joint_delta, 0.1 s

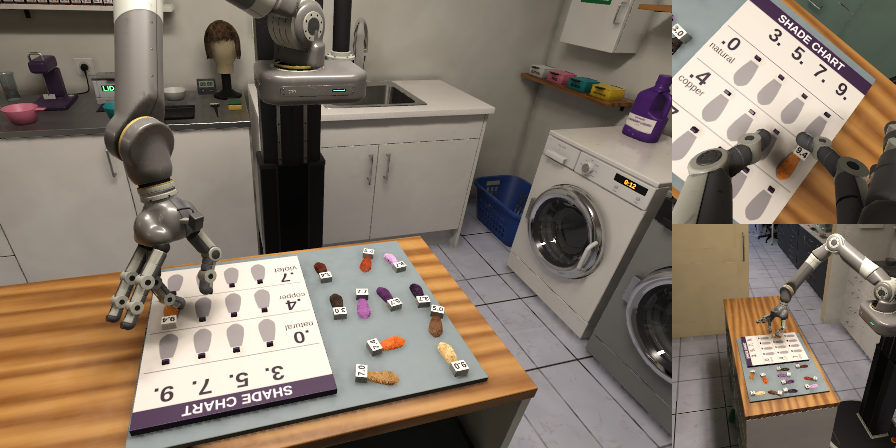R joints 58 59 28 95 -16 25 11, 605 -301 105, 33 16 -93, 58 -81 6, 33, tips 0 -30 176, 30 125 157, 0 27 178, -30 125 157. Torso joints 967. Base. Camera 1218 -208 617, -81 24 -53, 26 97 4

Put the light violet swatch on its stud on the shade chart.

R496514534490445566392500t500500500i500500500m500499500r500500500
